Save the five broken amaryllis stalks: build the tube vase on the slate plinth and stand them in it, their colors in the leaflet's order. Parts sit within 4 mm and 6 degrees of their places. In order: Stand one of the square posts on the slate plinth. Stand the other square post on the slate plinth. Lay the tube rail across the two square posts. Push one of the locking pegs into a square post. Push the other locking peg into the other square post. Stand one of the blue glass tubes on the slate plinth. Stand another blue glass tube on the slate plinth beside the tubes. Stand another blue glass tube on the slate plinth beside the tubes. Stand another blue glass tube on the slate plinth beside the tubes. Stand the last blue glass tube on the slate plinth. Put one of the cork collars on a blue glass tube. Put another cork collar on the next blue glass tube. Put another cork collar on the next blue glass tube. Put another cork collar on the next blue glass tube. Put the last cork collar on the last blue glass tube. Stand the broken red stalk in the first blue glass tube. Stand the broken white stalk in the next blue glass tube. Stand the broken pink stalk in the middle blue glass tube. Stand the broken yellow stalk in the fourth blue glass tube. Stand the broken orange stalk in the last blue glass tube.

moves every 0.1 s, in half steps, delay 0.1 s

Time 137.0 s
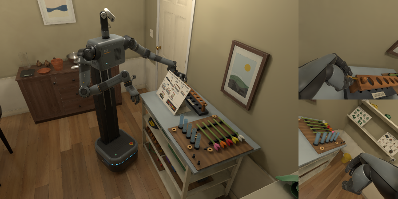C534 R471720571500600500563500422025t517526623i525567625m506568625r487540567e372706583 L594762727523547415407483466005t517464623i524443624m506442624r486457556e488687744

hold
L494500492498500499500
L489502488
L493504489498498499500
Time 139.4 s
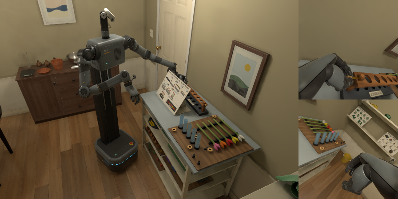C534 R471720571500600500563500422025t517526623i525567625m506568625r487540567e372706583 L595764722523545414407483466005t517464623i524444624m506442624r486457556e489690740

hold
Lt500489496i500503499m500507496
hold
Lt500486495i500504499m500509496
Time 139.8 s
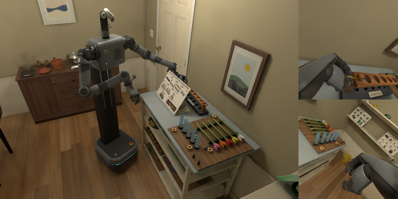C534 R471720571500600500563500422025t517526623i525567625m506568625r487540567e372706583 L595764721523545414407483466005t517464623i524443624m506442624r486457556e489690740

Lt500488496i500503499m500508496
Lt500489496
hold
hold
L504500487
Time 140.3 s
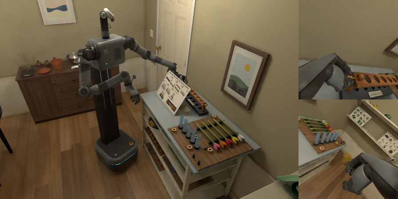C534 R471720571500600500563500422025t517526623i525567625m506568625r487540567e372706583 L595764721523545414407483466005t517464623i524443624m506442624r486457556e489690740

L508500477
L509500472t500488496
L508502475500500500500
L505502485t501487496i500504499
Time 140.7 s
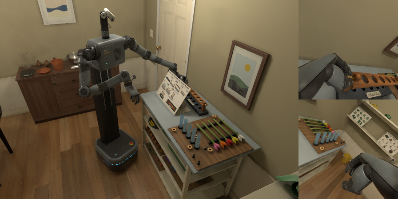C534 R471720571500600500563500422025t517526623i525567625m506568625r487540567e372706583 L597764716523545414407483467005t516464623i524443624m506442624r486457556e490690740

hold
Lt501485495m500509496
Lt501483494i500506498m500510495
hold
hold
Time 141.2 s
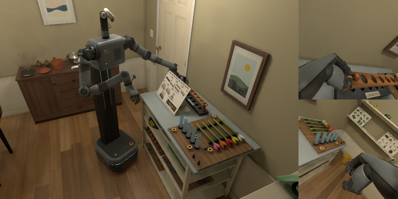C534 R471720572500600500563500422025t517526623i525567625m506568625r487540567e372706583 L597764716523544414407483466005t516464623i524443624m506442624r486457556e490690739

Lt501492497i500503499m500505497
Lt501500500i500499500m500501500
Lt500501500m500499500
Lt500501500i500498500m500498500
Lt500502500i500498500m500498500
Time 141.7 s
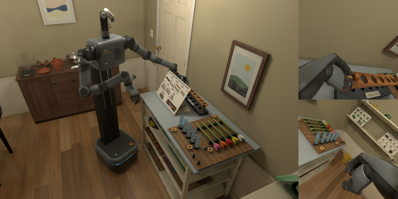C534 R471720571500600500563500422025t517526623i525567625m506568625r487540567e372706583 L597764716523545414407483467008t517466623i524442624m506441624r486457556e490690739

Lt500502500i500497500m500497500
Lt500508500i501491500m500493500r500501504
Lt500509500r500501505
Lt500509500r500501505
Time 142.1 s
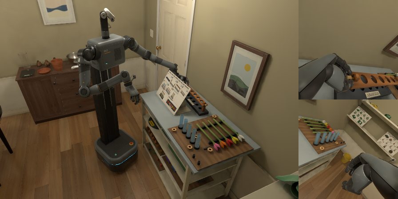C534 R471720571500600500563500422025t517526623i525567625m506568625r487540567e372706583 L597764715523545414407483467018t517470623i525436624m506435624r487458558e490690739

Lt500507500r500501506
Li500500501r500501505
Lt500499500i500498500r500501505
Lt501491500i500501500m500502500r500500502
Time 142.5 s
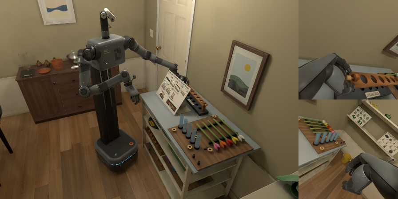C534 R471720571500600500563500422025t517526623i525567625m506568625r487540567e371706583 L597764715523545414407483467029t517478623i525432625m506433624r487460565e490690739

Lt501484498i500504499m500505499r500500498
L496496507t502480495i499508498m500508497
L488492523t500491498i500505499m500504499r500500497
L483486532t499510502i500497501m500495502r500500503
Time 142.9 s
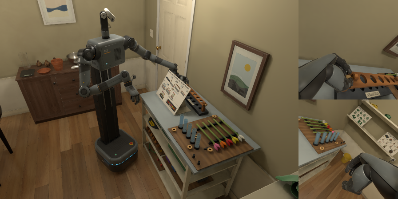C534 R471720571500600500563500422025t517526623i525567625m506568625r487540567e371706583 L596764716523545414407483467008t518462621i525437623m506437623r487460564e490690739

L479478527t498515503m500494502r500500503
L482480515t499514503m500494502
Lt500505501m500498500
L498498499
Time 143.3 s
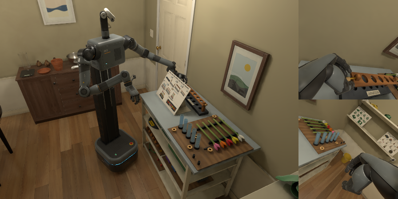C534 R471720572500600500563500422025t517526623i525567625m506568625r487540567e372706583 L593760722523545414407483466027t517475624i525433624m506431625r487460566e485688746

Lt500498499m500501499
Lm500501500
Lt500499500
hold
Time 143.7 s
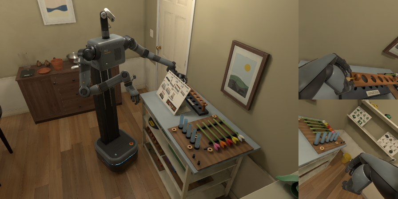C534 R471720571500600500563500422025t517526623i525567625m506568625r487540567e372706583 L593760721523545414407483466025t517474623i525433624m506432624r487460566e484688746

hold
hold
Lt500495500i500504500m500505500
hold
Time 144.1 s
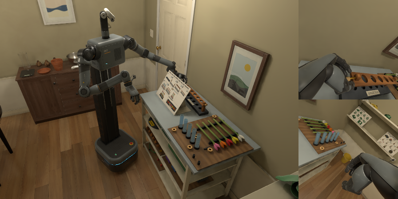C534 R471720571500600500563500422025t517526623i525567625m506568625r487540567e372706583 L593760721523545414407483466025t517474624i525433625m506433625r487460566e484688746

Lt500495500i500505500m500505500
Lt500495500i500505500m500505500
Lt500496500i500505500m500505500
Lt500495500i500505500m500505500
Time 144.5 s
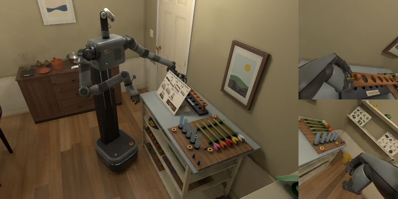C534 R471720571500600500563500422025t517526623i525567625m506568625r487540567e372706583 L593760721523545414407483466012t517468624i525439625m506439625r487460566e485688746

Lt500495500i500505500m500505500
Lt500495500i500505500m500506500
Lt500495500i500505500m500506500
Lt500495500i500505500
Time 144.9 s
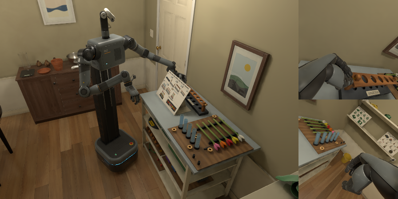C534 R471720571500600500563500422025t517526623i525567625m506568625r487540567e372706583 L593760721523545414407483466000t517462624i524445625m506445625r487460566e484688746

L501502504t500496498i500502499m500502498
L502506513t501494498i500503499m500502498r500500498
L503510522t501492497i500505498m500504498r500500497
L504512525t500496499i500503499m500503500
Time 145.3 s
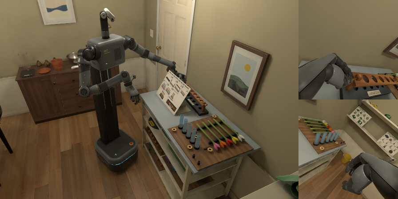C534 R471720571500600500563500422025t517526623i525567625m506568625r487540567e372706583 L593761723523545414407483467000t517459623i524447625m506448624r487460566e485688745

L504512520m500502500r500500497
L504514514i500503499
L502514507r500499498
hold
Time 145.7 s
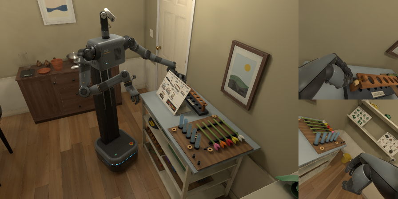C534 R471720571500600500563500422025t517526623i525567625m506568625r487540567e372706583 L594764727523544413407483467000t516459623i524447625m506450624r487460562e489689741

L503500492
L506498483
L506500475
L506500475
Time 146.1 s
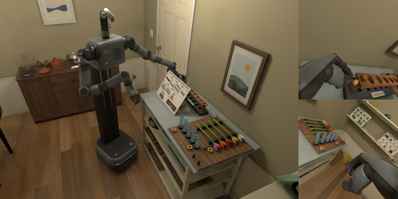C534 R471720571500600500563500422025t517526623i525567625m506568625r487540567e372706583 L595764725523545413407483467000t516459623i524448625m506450624r487459561e491690739

L506500481
L503500491
L497500503
L492500518
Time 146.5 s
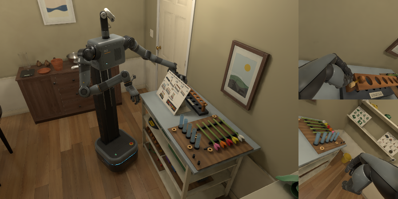C534 R471720571500600500563500422025t517526623i525567625m506568625r487540567e372706583 L596765722523545414407483467000t517458623i524447625m506449624r487459561e490690739

L491494522e497492514
L489486507
L489480490
L490480480
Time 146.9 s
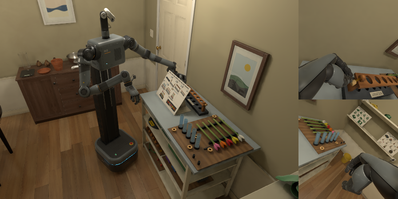C534 R471720571500600500563500422025t517526623i525567625m506568625r487540567e372706583 L594763724523545414407483467000t516458623i524447625m506449624r487459561e489689742

L494484481
hold
hold
hold
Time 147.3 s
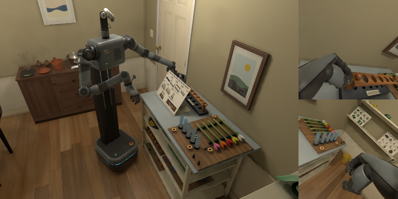C534 R471720571500600500563500422025t517526623i525567625m506568625r487540567e372706583 L592760721523545414407483466000t516459623i524447625m506450624r487459561e485688747

hold
hold
L501488498
L501482498
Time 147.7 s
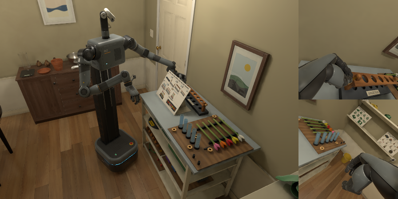C534 R471720571500600500563500422025t517526623i525567625m506568625r487540567e372706583 L593760721523545414407483466000t516459623i524447625m506450624r487459561e485688747

L500486500
hold
hold
hold
Lt501499500i500501500m500499500
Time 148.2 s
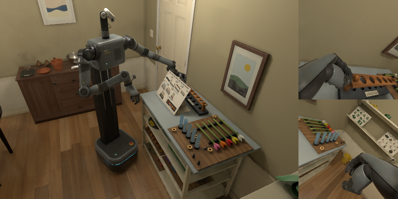C534 R471720571500600500563500422025t517526623i525567625m506568625r487540567e372706583 L593758721523545414407483466000t516459623i524447625m506449624r487459561e484686749

Lt500509501i501491501m500489501r500501502
Lt500520501i502481501m500480502r500501505
Lt500523500i502478500m500478500
Lm500484499
Lt500508499m500492499
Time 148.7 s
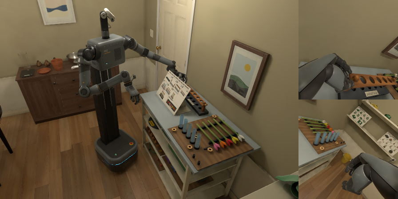C534 R471720571500600500563500422025t517526623i525567625m506568625r487540567e372706583 L593758721523545414407483466026t517474624i525432626m506432626r487460565e484686749

hold
hold
hold
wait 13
L503516497499502502500
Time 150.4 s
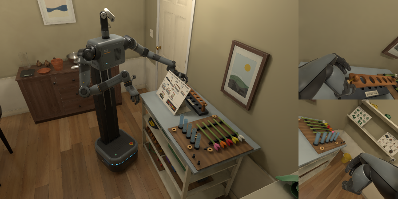C534 R471720571500600500563500422025t517526623i525567625m506568625r487540567e372706583 L593758721523545414407483466042t517482623i526424625m506424625r487460566e484686749

L506530496501504504500
L506534494501504504500
L506530496
L503518499
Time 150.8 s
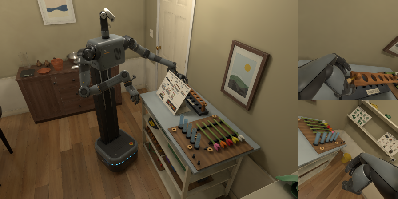C534 R471720571500600500563500422025t517526623i525567625m506568625r487540567e372706583 L594763720520545413407481469042t517482623i526424625m506424625r487460566e488688743

hold
hold
hold
L502500501t500497500i500504499m500503500
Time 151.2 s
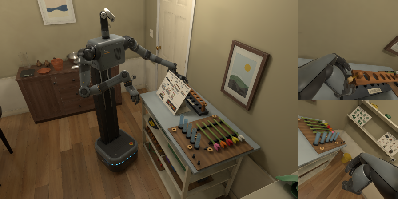C534 R471720571500600500563500422025t517526623i525567625m506568625r487540567e372706583 L594765720520545413407481469042t517482623i526424625m506424625r487460566e490689740

L504500499t500494500i499507499m500505500
L506500500m500505500
L506500502t500496500m500505500
L505498504t500497500i500504500m500505500
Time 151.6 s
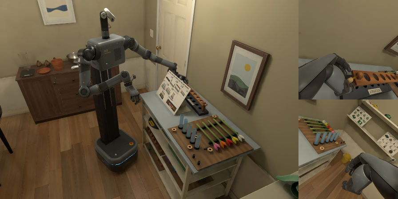C534 R471720571500600500563500422025t517526623i525567625m506568625r487540567e372706583 L595765720520545413407481469032t517478623i526430624m506428625r487460566e491689739

L503498503t500497500m500505500
L504500501t500497500i500503500m500505500
Lt500496500i500503500m500505500
Lt500496500i500503500m500505500
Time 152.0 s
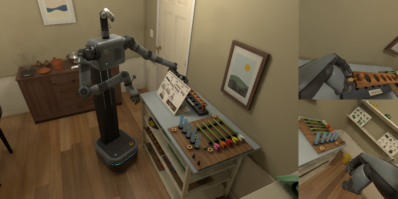C534 R471720571500600500563500422025t517526623i525567625m506568625r487540567e372706583 L595765721520545413407481469024t517475623i525434624m506434625r487460566e492689738

L500498500t500496500i500503500m500505500
Lt500496500i500504500m500505500
Lt500496500m500505500
Lt500496500i500504500m500503500
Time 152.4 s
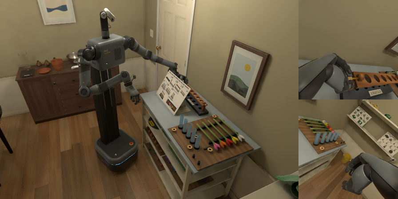C534 R471720571500600500563500422025t517526623i525567625m506568625r487540567e372706583 L596765721520545413407481469015t517470623i525437624m506440625r487460566e493689738

Lt500498500i500504500
L500498500t500501500i500504500
Lt500496499i500500499m500504499
Lt501488497i500502499m500507497r500500498
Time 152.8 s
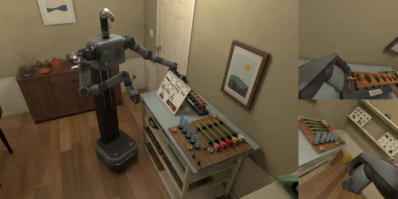C534 R471720571500600500563500422025t517526623i525567625m506568625r487540567e372706583 L596765721520545413407481469010t517469624i525442624m506442625r487460566e492689738

Lt502480493i500505497m500509495r500500497
Li500506498m500510495
Lt501483494i500506498m500512494r500500497
L500500500m500513494r500500497
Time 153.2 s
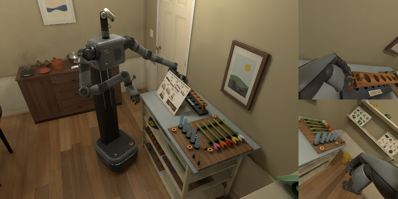C534 R471720571500600500563500422025t517526623i525567625m506568625r487540567e372706583 L596765721520545413407481469005t518464622i524444623m506442625r487460564e492689738

Lt499491497i500502500m500511495
Li500501500r500500497
hold
Lr500499497
L501500498
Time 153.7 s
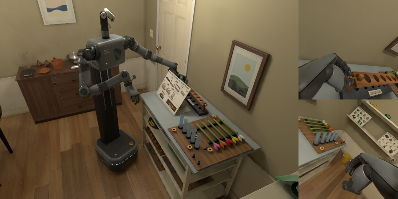C534 R471720571500600500563500422025t517526623i525567625m506568625r487540567e372706583 L596764721520545413407481469005t518465623i524445623m506443625r487459559e492689738

L502500494
L503500492r500499499
L503500492
L503500492
